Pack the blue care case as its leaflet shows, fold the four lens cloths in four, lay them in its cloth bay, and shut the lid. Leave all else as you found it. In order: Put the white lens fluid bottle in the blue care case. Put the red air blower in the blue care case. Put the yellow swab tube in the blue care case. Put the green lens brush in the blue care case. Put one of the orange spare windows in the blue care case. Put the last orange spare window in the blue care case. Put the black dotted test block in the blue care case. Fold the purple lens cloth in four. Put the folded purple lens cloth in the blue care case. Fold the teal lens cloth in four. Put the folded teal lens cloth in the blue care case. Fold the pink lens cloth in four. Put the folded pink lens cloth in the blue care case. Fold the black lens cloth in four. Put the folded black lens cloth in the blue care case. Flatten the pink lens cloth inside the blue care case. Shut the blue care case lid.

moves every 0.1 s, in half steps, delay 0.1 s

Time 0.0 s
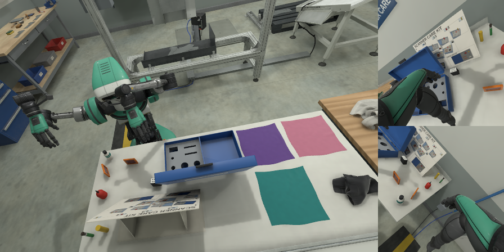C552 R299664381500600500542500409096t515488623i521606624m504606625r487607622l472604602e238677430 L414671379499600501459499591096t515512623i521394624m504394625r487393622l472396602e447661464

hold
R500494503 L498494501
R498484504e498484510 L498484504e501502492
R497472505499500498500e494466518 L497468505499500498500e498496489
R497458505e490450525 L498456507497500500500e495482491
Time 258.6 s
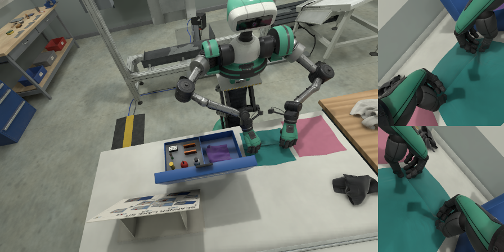C552 R561727378499600500542501409007t515537623i521559624m504559625r488556622l473558609e474647421 L602728381500600500523500597008t516464623i521442624m504440625r488444622l472442610e670681462

Lt499503501i500498501r500501500
Rt500497501i500502501r500499500l500499500
Li500498501
hold
R500504500504500502500 Lr500501500l500501500
R500504500510500505500
R500502500512500505500
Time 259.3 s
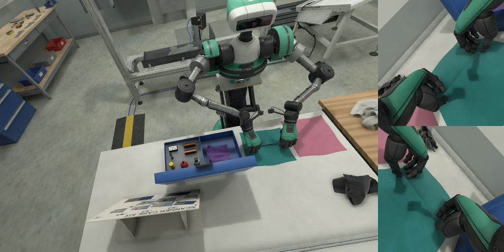C552 R561727378498600503542503410010t515534624i521559625m504558625r488555622l473557609e475646420 L602728381500600500523500597010t515465624i521441625m504440625r488445622l472443609e670681462

R498504504
R498504510t500496500i501504501m500506500r500509500l500506500
R496504514i501505501m500507500
R496504514l500506500
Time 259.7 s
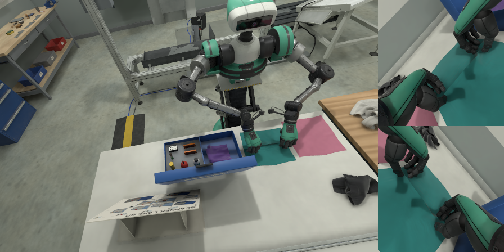C552 R561727379497600506542507410016t515531624i521562625m504563625r488562622l473561609e475646420 L602728381500600500523500597010t515466624i521441625m504440625r488445622l472443609e670681462

R495506512i500504500m500501500l500505500
R496506511i500502500m500499500l500503500
hold
R498506504i500500501m500499500
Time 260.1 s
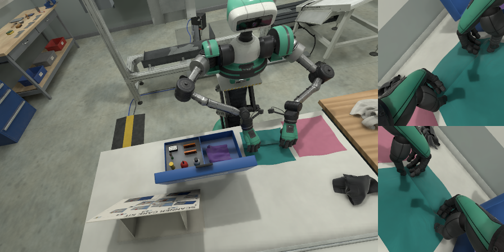C552 R561727381497600506542507410019t515530624i521565625m504564625r488564622l472566609e474646421 L602728381500600500523500597010t515466624i521441625m504440625r488445622l472443609e670681462

hold
Ri500499501
hold
Ri500499500
R498508504497500500500i500499500
R498508504489500496500
R497506505488500495500i500499500
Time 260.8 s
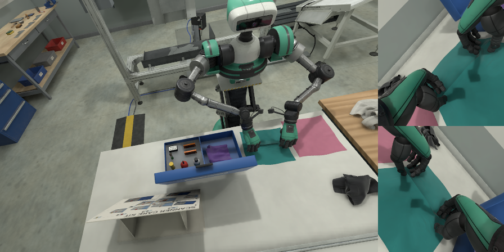C552 R561726381498600503542504410019t515530624i521564626m504564625r488564622l472566609e473646422 L602728381500600500523500597010t515466624i521441625m504440625r488445622l472443609e670681462

R498506504492500497500
hold
R500504500
Ri500499499
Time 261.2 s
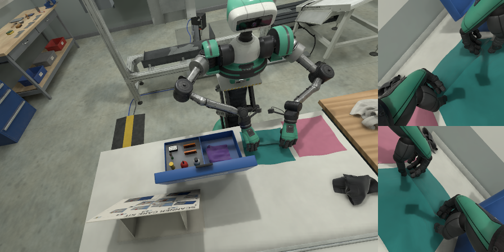C552 R561727382500600498542498409018t515530624i521563626m504564625r488564622l472566609e472647422 L602728381500600500523500597010t515466624i521441625m504440625r488445622l472443609e670681462

Rt500500501
hold
Ri500499500m500499500r500498500l500498500 Li500499500
Rt500505500i500497500m500495500r500495500l500495500 Lt501496499i500501500m500502500
Rr500495500l500495500 Lt501491497i500504499m500503499
Rt500506500i500496500m500495500r500495500l500494500 Lt501488496i500505498m500504499
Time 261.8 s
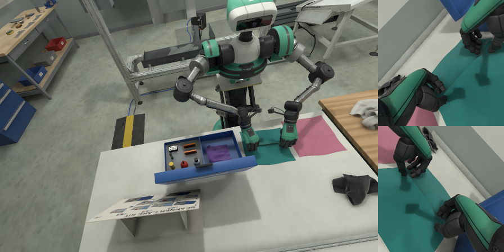C552 R560727382500600498543499409013t515532625i521561625m504561625r488561622l472562609e472647422 L602728381500600500523500597007t515464623i521442625m504441625r488445622l472443609e670681462

Rt500505500i500496500m500495500r500495500l500494500 Lt501491497i500504498
Rt500505500i500496500m500495500r500495500l500494500
Rt501506500i500496501m500495500r500494500l500494500 Li500502500
Rt501506500i500496501m500494500r500494500l500494500 Lr500501500l500501500
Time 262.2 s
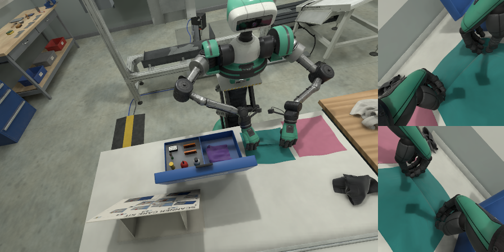C552 R561727382500600498543499410003t514537625i521556625m504555626r487554622l472555609e472647422 L602728381500600500523499597000t516456621i521445623m504444624r488445622l472443609e670681462

Rt501507500i500494500m500494500r500494500l501495500 Li500503500
R499506498t500507499i500492498m500494499 Lt501496499m500501500r500501500
Ri500496499m500499499 Lr500501500l500501500
Rt501509497i499494498m500498499 Li499503499m500501500
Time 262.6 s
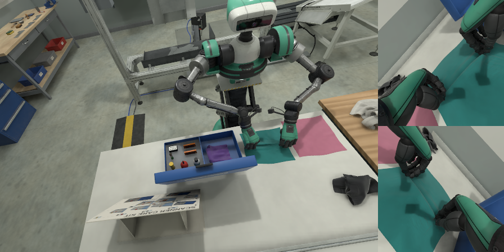C552 R561727382500600498543498410000t515542625i521551626m504549626r487548622l473549610e472647422 L602728381500600500523500597000t516456621i521446624m504445624r488446622l472444609e670681462

Rt502514495i499492497m500496498 Lt500495499i499504499m500501500r500501500l500501500
Rt502516494i499491496 Lm500501500
Lm500501500r500501500l500501500
Rm501496498 Lt501494498i500505499m500502500r500502500l500502500
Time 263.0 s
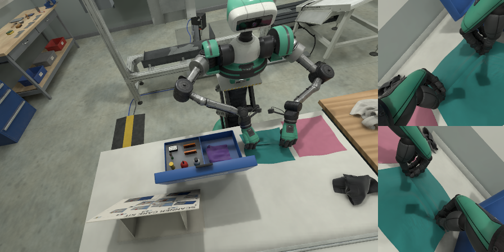C552 R561727382500600498543498410000t514544625i521551626m503549625r487548622l473549610e472647422 L602728381500600500523500597000t515456622i520446624m504446624r488447622l472445609e670681462

hold
Li500505498
Lt501493498i500505498m500502500r500501500l500501500
L500502500
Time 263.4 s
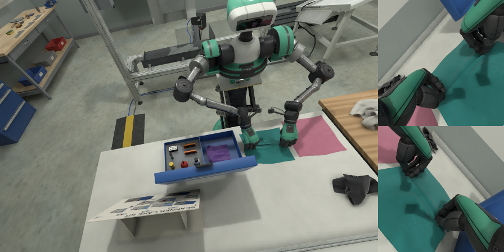C552 R561727382500600498543498410000t513545624i521551626m504549625r487548622l473549610e472647422 L602728381500600500523500597000t515455622i521446624m504448624r488449622l472447610e670681462

R499502498
Lt501492497i499506498m500502499r500501500l500501500
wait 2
R500498500 L502498499e503492497
R500494500 L502494499
R499490498 L502488499
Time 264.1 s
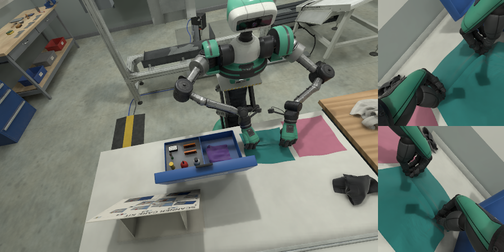C552 R560726382500600498542499409000t514545624i521551626m504549625r487548622l473549610e472647422 L602728381501600501523499597000t515455622i521446625m504448624r488450622l472448610e670680462

R500486500 L500484500
R500482500 L500480500
R500480500r500499500 L500480500
R500480500 L500482500
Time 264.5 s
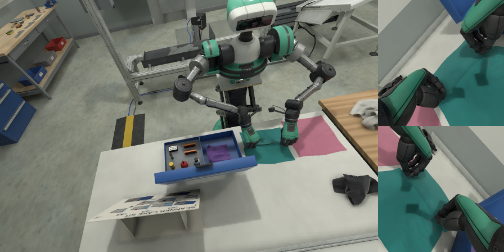C552 R560723382500600498542498409000t514545624i521551626m504549625r487547622l473549610e471645423 L602724381500600501523499597000t515455622i521446625m504448624r488450622l472448610e670679461

R500482500 L498484501r500499500
Rt502502499i499497499m500501500r500504500l500504500 L498488501l500499500
Lt501496499i500505499m500501500
R501500502t501503498m500500499 Lt501502501i500502500m500499501
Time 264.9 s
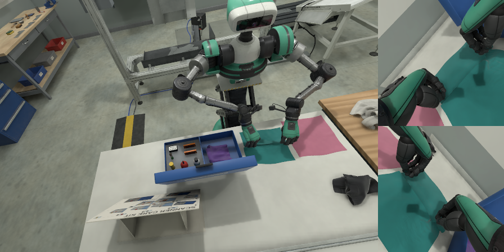C552 R560721382500600498542498409000t514544624i521552626m504550625r487550622l473552609e471644423 L602722381500600501523499597000t515455622i521446625m504448624r488450622l472448610e671678461

Rt501503499e502492499 Lt500502501i500501500
Rt501502499 Li500502499m500501500
Rt501503499i500497499 Lt500499500i500503499m500501500
Rt501503499 Lt501494498i500505498m500502499
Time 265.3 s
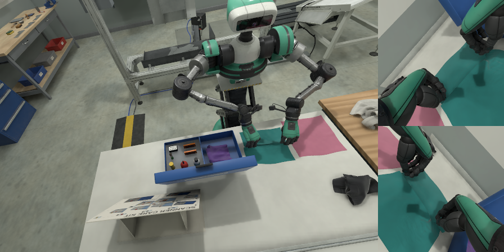C552 R560721382500600498542499409000t514544624i521552626m504550625r487551622l473553610e471643423 L602722381500600501523499597000t515457623i521447625m504449625r488450622l472448610e671678461

L500500500t501495499i500504499
Lt501499500i500502500m500500499
hold
Lt501498499i500503499
Rt501502499 Lm500501501
Ri500498499
Lm500501500
hold
R500502500502500499500t500499499i500501500m500503500r500503500l499503500 L500502503t500501500i499499500m500497500r500496500l499496500
R503506500503500500500t500489501i501511502m500508501r500507500l499511500 L501506504t500510501i500491501m500489501r500493500l499492500
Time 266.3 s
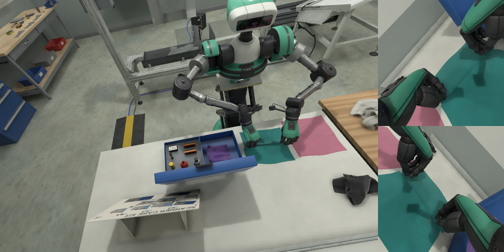C552 R561721382500600499543499410000t514543624i522552626m504550624r487551622l473554610e471643423 L602722381500600501523499597000t515458623i521447625m504448625r488449622l472447610e671679461

R503508500t500481501i502517501m499520503r500519501l500512500 L500508506t500517501i500485500m500485500r500481501l500484500
R501508502t500482500i500516500m500515500r500515500l500513500 L500510506t500516501i500486500m500486500r500485500l500488500
R498510501t500489500i499509499m500510500r500510499l501508500 L498510507r500490499l500492500
R498514501t500496500l500506500 L498512507l501495500
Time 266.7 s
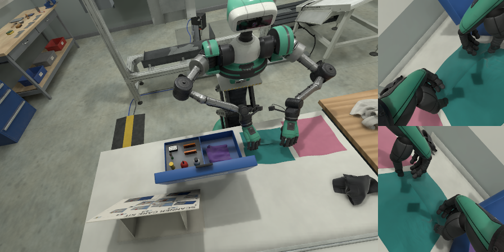C552 R561723382500600500542500409029t514524624i522570626m504568625r487568622l472569610e472644422 L602724382500600501523499597028t515475625i521432626m504432625r488432622l472432610e671679462

R500516500i499500499m500502500 L500514506
R500514500t501500500r500501500 L500514503r500499500
R500512500t501501500 L501512502
R500510500 L500510500
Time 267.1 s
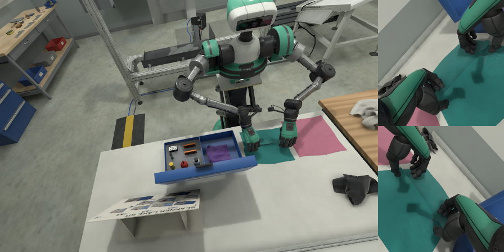C552 R561726382500600500542500409031t515523624i521570625m503570625r487570621l472572610e472646422 L601727383500600501523499597030t515476625i521431626m504431625r488430621l473429610e671680463

R500508500 L500508500
R500506500 L500506500
hold
hold
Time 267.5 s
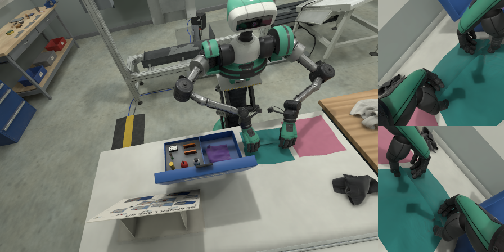C552 R561727382500600499542500409031t515524624i521570625m503570625r487570621l472572610e472646422 L601728383500600500523500597030t515476625i521431626m504431625r488430621l473429610e671680463

Rt500495500i500504500m501505500r500505500l500505500 Lt500504500i500496500m500496500r500496500l499496500
Rt500488500i500510500m501510500r500510500l500510500 Lt500510499i500489499m500491500r500491500l499490500
Rt500480500i500515500m500515500r500513500l500515500 L499502498t500518499i500482499m500486500r500487500l500487500
Rt501475499i500516500m500518500r500515500l501513499 Lt500524498i500476498m500483500r500485500l501487499
Rt501478498m500516499r500512500 Lt500516500i500482499m500483500r500488500l501492499
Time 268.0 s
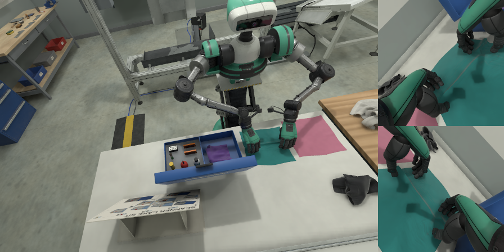C552 R561727382500600499542500409057t515510624i521582625m504582625r487582622l472586610e472646422 L601728383500600501523499597056t515489624i521416625m504420625r487419621l472416610e670681463

Rt501485498m500513499r500507500l501504499 Lt500505501i500495501m500486500
Rt500501500l500503499 Lt500497501i500504501m501491500
Rt499508502 Ll500498500
Rt499509502m500496501 Lm500500501r500503500l499500500
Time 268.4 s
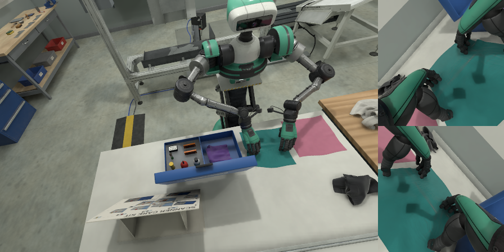C552 R561727382500600499542499409082t516496623i521590625m504596624r487591622l473591609e472647422 L601728383500600500523499597077t515498625i521408625m504404625r487410621l473411609e670681463

Ri500498500m500498501r500497500l499499500 Lt500492501i500505501m500506501r500504500l499502500
Rt500510501i500495500m500497501r500496500l499499500 Lt501486500i500507501m500508500
R500502500t501515500i500492500m500496500r500496500 Lm500508500r500502500
Rt501515500i500493500m500495500r500497500l500501499 Lt501493500i500504500m500505500r500503500l500502500
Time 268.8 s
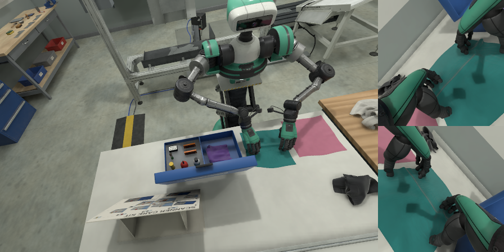C552 R561727382500600500542500409071t515504625i521586625m504594625r487588622l473586610e472646422 L601728383500600500523499597061t515488625i521414626m504410625r487413621l472412609e670681463

Ri500494500m500495500r500496500l499500499 L502502499t500497500i500505500m500506500r500507500l500506500
Ri500495500m500494500r500493500l499497499 L500502497r500507500l500507500
Rt500503500i500496500m500494500r500492500l499496499 L502502496t500500499m500505500r500506500l500506500
Ri500497500m500495500r500493500l500495498 Li500503500m500504500r500505500l500504500
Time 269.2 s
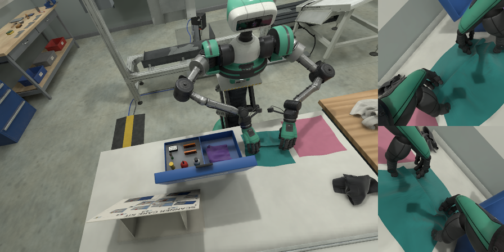C552 R561727382500600500542500409053t515514625i521578625m504586625r487582622l473582611e472646422 L601728383500600501523499597052t515484625i521419626m504417625r488420621l472419609e670681463

Ri500498500m500497500r500495500l500496499 Lr500504500l500504500
Rt500501500i500498500m500498500r500496500 L500502497i500502499m500502500r500503500
Rm500498500r500497500l500498500 L500502497t499505500i500496499m500497500r500492500l501495500
Rm500498500l500498500 L500502497t499511501i500488500m500490500r500488500l500486500
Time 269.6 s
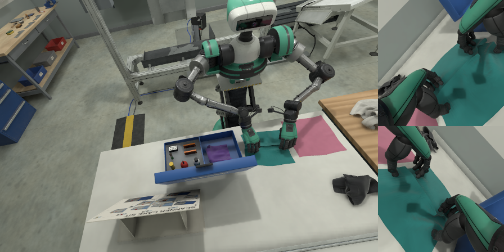C552 R561727382500600500542500409050t515514625i521576625m504582625r487575622l473577609e472646422 L601728382500600500523500597049t516485624i521421625m504420625r488425621l472423609e670681463

Ri500499500r500498500l500498500 Lt500511500i500488500m499487500r500487500l500486499
Lt500507500i500493500m499488500r500492500
Rm500499500l500499500 Lm499492500
Ri500499500 Li500501500
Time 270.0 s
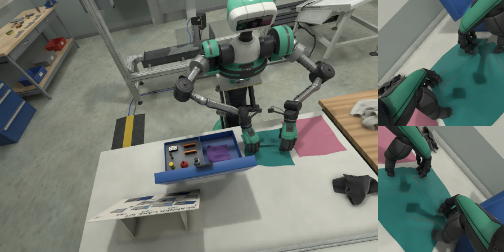C552 R561727382500600500542500409049t515514625i521575625m504581625r487573622l473575609e472646422 L602728382500600500523500597073t515496624i521409625m504407625r487410622l473410609e670681463

Rr500499500l500499500 Li500501500m500498500
Rm500499500 Lm501500500
Lm501501500
Rt500505500i500498500m500498500l500499500 Lt500499500i500501500m500503500r500501500l499499500
R500500500t501510499i500495500m500497500 L500496500t500496500i500502500m500501500r500504500l499501500
R500498500t501515498i500493499m500496499r500499500 L500492497t501490500i500505500m500502500l500502500
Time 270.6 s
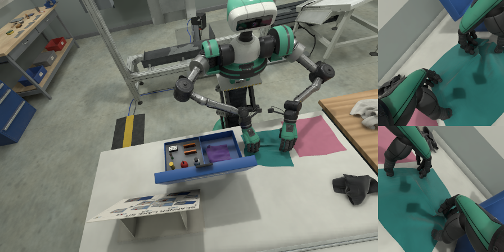C552 R561727382500600500542500409043t515517625i521572625m504578625r487572622l472573609e472646422 L602728382500600501523499597072t515495624i521411625m504407625r487411622l472410609e670681463

R500498497t501516497i500492498m500495499r500497500l500497500 L499490493t500501500i500500501m500504500r500499500l500501500
R499496496i500493499m500494500r500496500l500496500 L495492488t500503500i500498500
R500496494t500504499m500496500r500496500l500495500 L493496485i500498500l500499500
Rt500499501m500497500r500496500l500496500 L491500484t500502500
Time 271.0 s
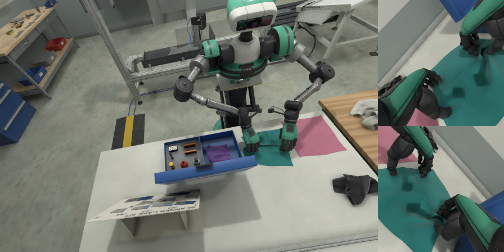C552 R561726381500600500542500409020t516532622i521563624m504572625r487568622l472569609e472646422 L601727380500600501523499597069t515495624i521411626m504410625r487410622l472411609e669680461

Rt499496501r500496500l500496500 L494504490
R500500500t499496501 L499506496l500499500
R500502500i500501501m500499500r500497500l500498500 L500506500
R500504500t500498501 L500506500l500498500
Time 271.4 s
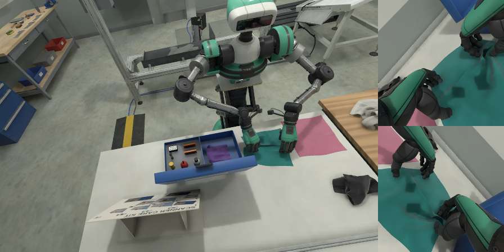C552 R561726381500600500542500409023t515528623i521563624m504570625r487563622l472565609e472646422 L600728378500600501523499597070t515496624i521411626m504410625r487410622l472409609e668681460

R500504500t500498501
R500504500l500499500 L500502500
Rr500499500 Lm500500501
Rl500499500
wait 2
Rt500501500i500499500m500499500 Lt500496500i500503500m500504500r500504500l500503500
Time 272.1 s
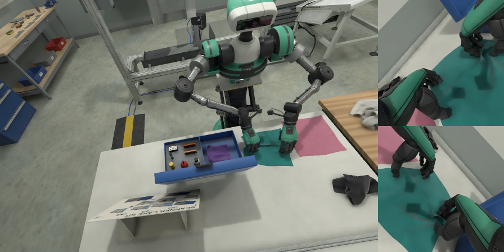C552 R561727381500600500542500409024t515527624i521563625m504570625r487561622l472564609e473646422 L600728378500600500523500597070t515496624i521411626m504411625r487410622l473410609e668681460

Rt501506499i500496499m500498500 Lt500490500i500509500m500509500r500509500l500509500
Rt501511497i500494498m500496499 L500504500t500488500i500511500m500512500r500512500l499510500
Rt501512497i500494498m500496499r500499500l500499500 Lt500489500i500511500m500512500r500512500
R500502500i500495499l500498500 Lt500489500i500512500m500512500r500512500l499508499
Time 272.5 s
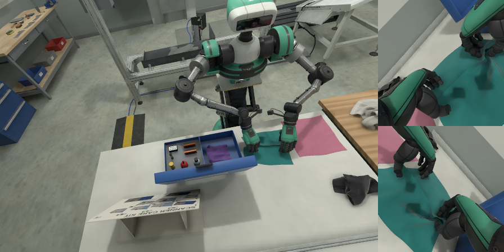C552 R561727381500600500542500409010t516537622i521558623m504566624r487561622l472564609e473647422 L600728378500600500523500597048t515485624i521422626m504422625r487422622l472421609e668681460

Rm500498500r500499500 L500504500t500490500i500513500m500512500r500512500l500511500
Rt500503500i500497500r500498500l500498500 Lt500490500i500512500m500510500r500507500l500511500
Rm500498501r500498500 Lt500490500i500507500m500505500r500505500l500505500
Rt500501500m500498500r500498500l500498500 Lt501498499i500503499r500507500l500506500
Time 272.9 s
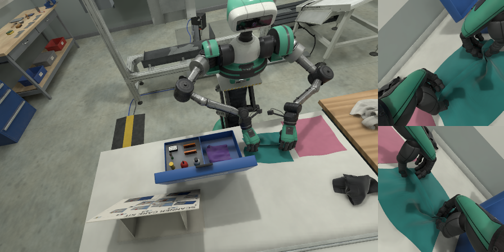C552 R561727381500600499542500409005t516540621i521556624m504564624r487559622l472561609e473647422 L600728378500600500523500597024t514474625i521435626m504435625r487434622l472433609e668681460

Rt500499500m500498500r500497500l501497500 Lt501492498i500506498m500504499r500509500l500507500
Rt499497501i500499500 Lt501488497i500509498m500506499l500507500
Rt499496502i500500501m500500501 Lt501488497i500508498m500505499
Rt499495502i500501501 Lr500502500l500502500
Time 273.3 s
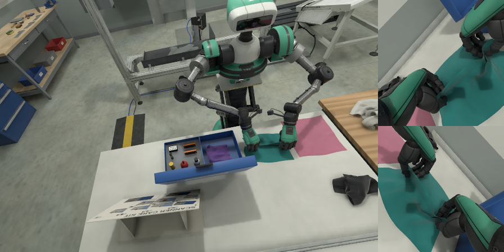C552 R561727381500600499542500409007t515537622i521555624m504562624r487556622l473558609e473647422 L600728378500600501523499597005t516463622i521444624m504441624r487442622l472440609e668681460

Rr500499500l500499500 Lt500498500i500502500m500502500r500503500l500503500
Rr500498500l500498500 Lt500503502i500500501m500500501
Lt500505502i500499501
Rt500498501 Li500499501m500500501r500502500l500502500
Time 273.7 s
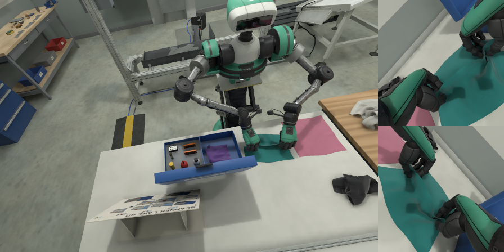C552 R561727381500600499542500409009t515535623i521556625m504562625r487555622l473557609e473646422 L600728378500600501523499597005t516463623i521445624m504442624r487445622l472443609e668681460

R500504500 L500502500t500503501m500501501r500502500l500502500
Lt499503501
Lr500502500l500502500
hold
L500504500
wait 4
Rt501500500i500499500m500499500 Lt500499500i500501500
Rt501505499i500497500m500498500 Lt500495499i500503500m500502500
R500502500t501510497i499494498m500496499 Lt501489497i500506499m500503499
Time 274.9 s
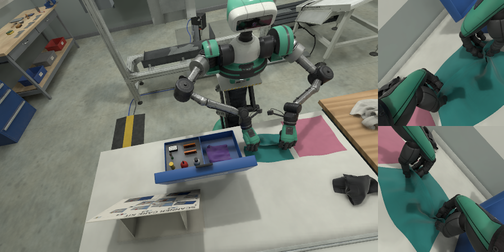C552 R561727381500600499542500409008t515536623i521555625m504562625r487554622l473556609e473646422 L600728378500600500523499597007t515466624i521445624m504443625r487448622l472446609e668681460

Rt501511497i499494498m500496499r500499500l500499500 Lt501488496i499506498m500504499r500501500l500501500
Rt501509497i499494498 L501502502i499505498r500502500l500502500
Rt501509497m500497499r500498500l500499500 Lt501491497
Ri500493498l500499500 Lm500502499
